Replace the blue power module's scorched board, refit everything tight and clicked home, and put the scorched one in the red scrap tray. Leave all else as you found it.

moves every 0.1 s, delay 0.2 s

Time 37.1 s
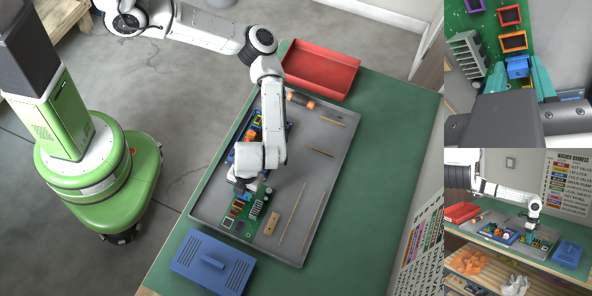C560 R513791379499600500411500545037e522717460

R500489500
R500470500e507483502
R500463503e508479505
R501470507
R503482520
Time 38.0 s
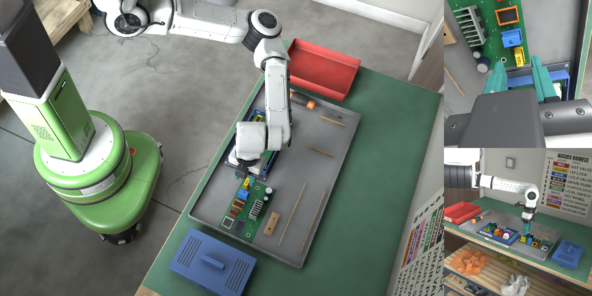C560 R515777388500600500411500545037e524709470

R508499558
R508500556501500500500
R508502553e478488547
R506505540e481493534
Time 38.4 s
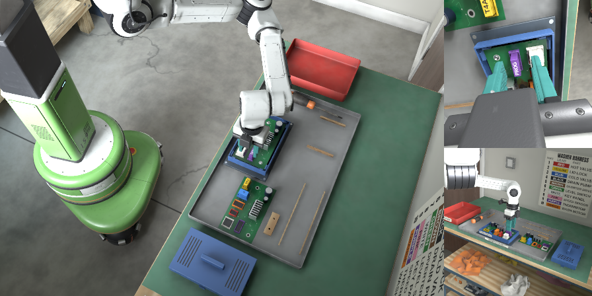C560 R519777412500600499410500545037e518707494

R503509522e488501517
R501510507e496503504
Re500501499
R500501500
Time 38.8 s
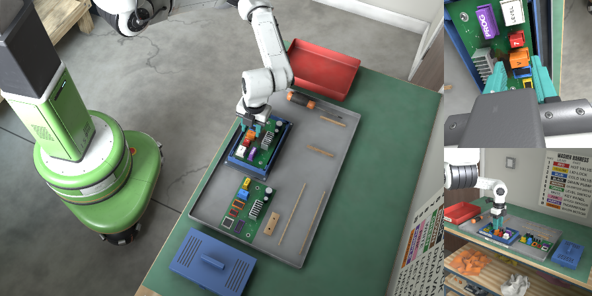C560 R521779428500600500411500545037e510704509

hold
hold
R500504500
R500509499
R500513499
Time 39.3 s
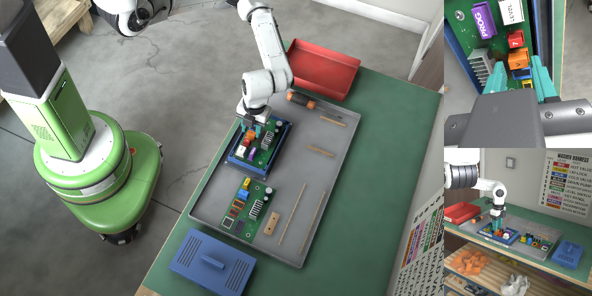C560 R521780429500600500411500545037e510705509

R499513500
R499508500
R500503500
hold
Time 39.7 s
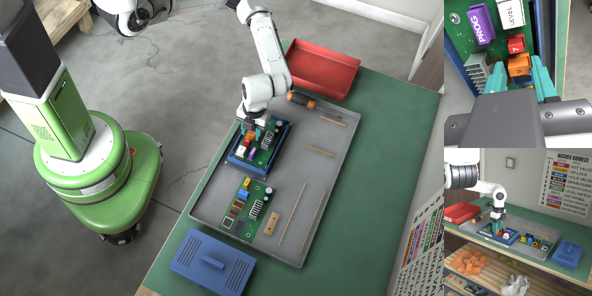C560 R521785429500600500411500545037e510707508

R500500500500499500463
hold
hold
hold
